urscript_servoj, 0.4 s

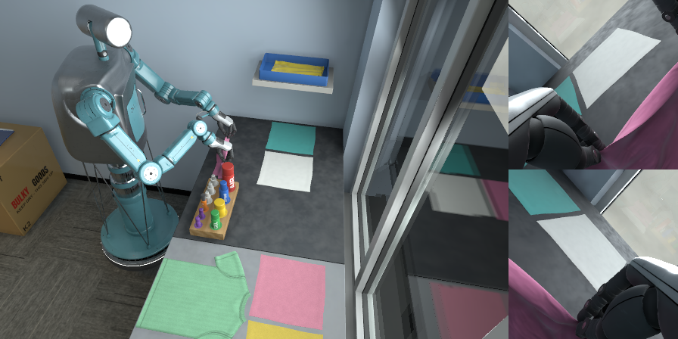R joints 33 16 -41 102 0 -84 47, 520 -116 96, 4 -1 -100, 99 -9 4, 0, tips 15 40 125, 21 53 126, 4 49 124. L joints 36 13 -42 97 10 -75 31, 531 68 95, 4 0 -100, -97 23 -4, 0, tips 8 -49 122, 17 -55 126, 4 -62 125. Torso joints 328. Base. Camera 529 -1372 1193, 7 73 -68, 100 -8 2
servoj([0.5691, 0.2736, -0.7173, 1.7828, 0.0053, -1.4739, 0.8245]) # right
rq_move(255) # right
set_thumb([0.015, 0.040, 0.125]) # right
set_index([0.021, 0.053, 0.126]) # right
set_middle([0.004, 0.049, 0.124]) # right
servoj([0.6237, 0.2338, -0.7339, 1.6872, 0.1716, -1.3134, 0.5412]) # left
rq_move(255) # left
set_thumb([0.008, -0.049, 0.122]) # left
set_index([0.017, -0.055, 0.126]) # left
set_middle([0.004, -0.062, 0.125]) # left
set_torso([0.328])
set_base([0.000, 0.000, 0.0000])

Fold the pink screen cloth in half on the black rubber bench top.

servoj([0.6154, 0.2409, -0.7070, 1.6083, 0.0245, -1.3572, 0.8019]) # right
set_thumb([0.018, 0.069, 0.111]) # right
set_index([0.019, 0.032, 0.116]) # right
set_middle([0.005, 0.043, 0.121]) # right
servoj([0.6799, 0.1872, -0.7324, 1.4932, 0.1893, -1.2057, 0.5074]) # left
set_thumb([0.018, -0.070, 0.111]) # left
set_index([0.020, -0.035, 0.117]) # left
set_middle([0.004, -0.054, 0.122]) # left
set_base([0.000, 0.000, 0.0001])
